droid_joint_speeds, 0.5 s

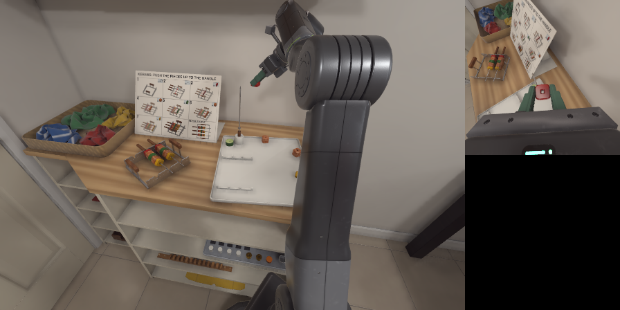R joints -38 35 40 35 80 124, 534 467 417, -6 66 -75, 99 10 1, 29. Torso joints 380. Base. Head 40 39. Camera -102 56 673, 60 49 -63, 64 -77 0

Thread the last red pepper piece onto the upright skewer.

[-0.17, 0.05, -0.08, -0.03, -0.02, 0.10, 0.83, 0.000, 0.000, 0.000, 0.000, 0.00, 0.00]
